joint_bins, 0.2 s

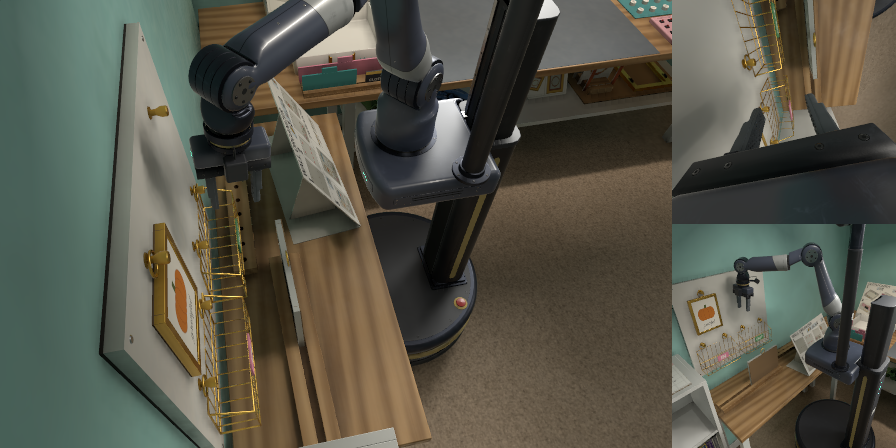R joints -39 30 62 -1 82 -58, 464 322 497, 10 6 -99, -99 -12 -11, 56. Torso joints 592. Base. Camera 403 855 1136, -11 -57 -81, -98 20 0

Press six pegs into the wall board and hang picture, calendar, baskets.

128 130 136 129 123 99 130 128 128 128 128
